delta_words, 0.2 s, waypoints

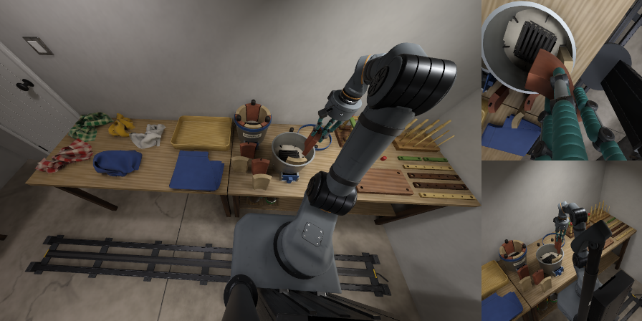R 352 546 486, -8 100 4, 93 9 -37, 32. Base. Camera 900, 0 84 54, 100 0 0

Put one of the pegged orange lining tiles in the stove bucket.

R right 31 down 26 away 6 cw 9 tipleft 1 close 32 B500500500
